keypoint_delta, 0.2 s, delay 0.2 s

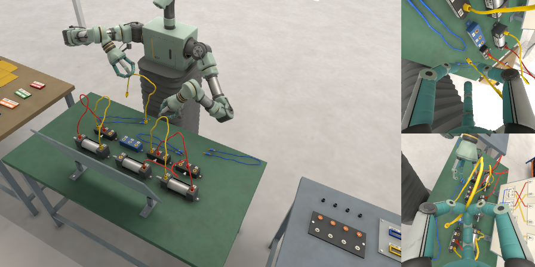R -308 815 1188, 60 71 -37, -52 0 -85, 1, tips 0 -14 133, 6 3 134, -5 2 133. L -145 1004 1124, -61 79 7, -49 -31 -82, 41, tips 0 29 147, 25 -14 147, -24 -14 147. Base. Camera 1234, 4 71 70, 100 -6 0

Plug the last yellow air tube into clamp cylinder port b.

R500500500497500496502500504t500505497i493497495m506497495 L500500500502501504498499496t500500500i501500500m500501500 B500500500
